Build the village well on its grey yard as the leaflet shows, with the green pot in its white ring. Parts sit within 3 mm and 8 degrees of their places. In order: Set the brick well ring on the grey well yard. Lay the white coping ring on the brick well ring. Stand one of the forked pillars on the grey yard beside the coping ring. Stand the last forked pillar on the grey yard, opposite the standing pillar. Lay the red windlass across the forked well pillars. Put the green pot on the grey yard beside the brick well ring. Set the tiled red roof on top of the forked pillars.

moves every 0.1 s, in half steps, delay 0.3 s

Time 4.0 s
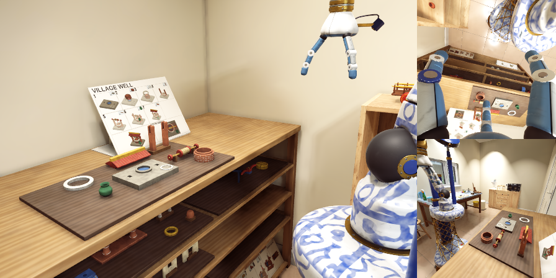C517 R588517470499600500421499439142t500418647i571541647m429541647e625475400

hold
R500498500t500506500i495497500m505497500
R500496500t500512500i490494500m510494500
R500496500i490494500m510494500
Rt500509499i491495499m509495499
R500498500t500506500i491495500m509495500
Rt500505500i490495500m510495500
Rt500506500i490494500m510494500
Rt500507500i491495500m509495500
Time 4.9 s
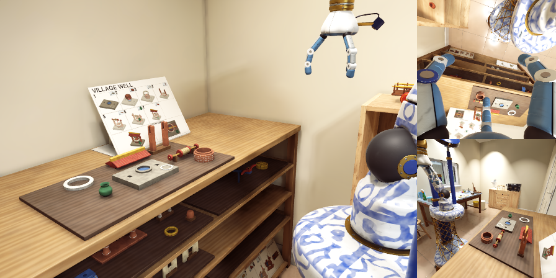C517 R588517470499600500421500439122t500431647i560534647m440534647e625475400

Rt500508500i496498500m504498500
Rt500508500i497498500m503498500 B503501500
Rt500502500i499499500m501499500 B510502500
Rt500503500i489493499m511493499 B518504500
Rt500499500i499499500m501499500 B525505500
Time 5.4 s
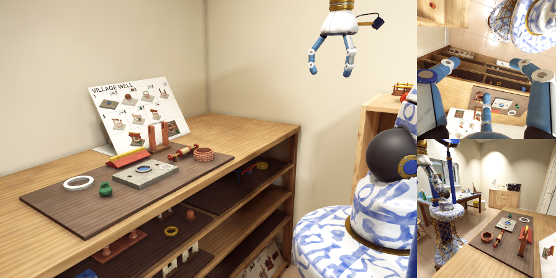C517 R588517470499600500421500439096t500441647i547527647m453527647e625475400

Rt500504500 B531507500
B536508500
B541509499
B544509499
B546510500
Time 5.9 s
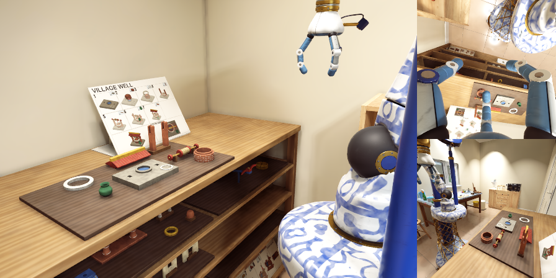C517 R580517477499600500421499439087t500445647i543524647m457524647e617475407

B547510500
B546510500
B543509500
B540509500
B536508500
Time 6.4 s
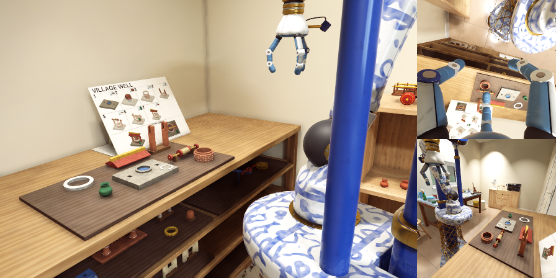C517 R561517493499600500421500439088t500448647i545526647m455526647e598475423

B529506499
B522505499
B515503500
B508501500
hold
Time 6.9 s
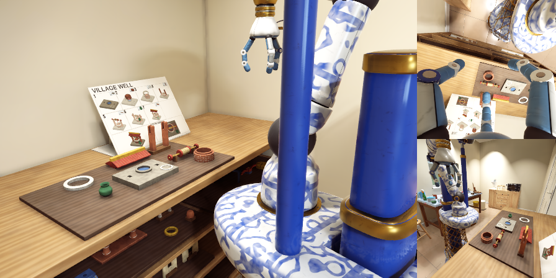C517 R544517507499600500421500439088t500448647i545526647m455526647e581475437

hold
hold
hold
hold
hold
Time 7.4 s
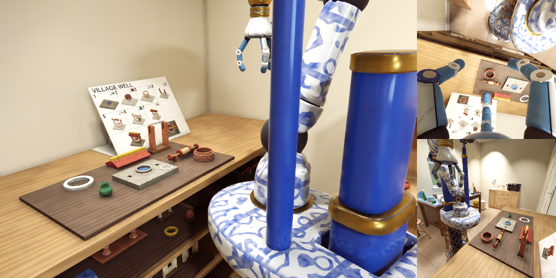C517 R542517509499600500421500439088t500448647i545526647m455526647e578475440

R496500501502502499500
R483500502504508499500
R461504504509516498500e466486485
R437512510515526495500e439478478
R415528515517536496500e421478481
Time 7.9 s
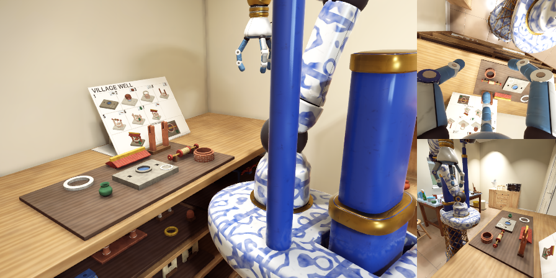C517 R541517510500600501420500440088t500448647i545526647m455526647e578475439

R403552525517544498500e408480492
R398582532513550500500e397484509
R399612537508554503500e394492528
R411638537502556506500
R428654530498558510500e414510563
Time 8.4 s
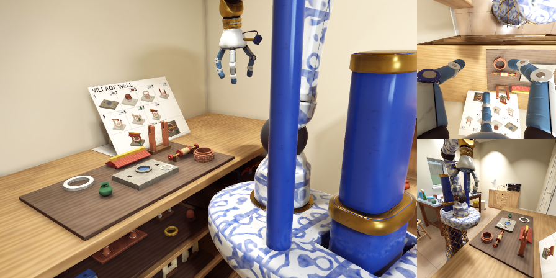C517 R520526515506599513405510470088t500448647i545526647m455526647e560470436

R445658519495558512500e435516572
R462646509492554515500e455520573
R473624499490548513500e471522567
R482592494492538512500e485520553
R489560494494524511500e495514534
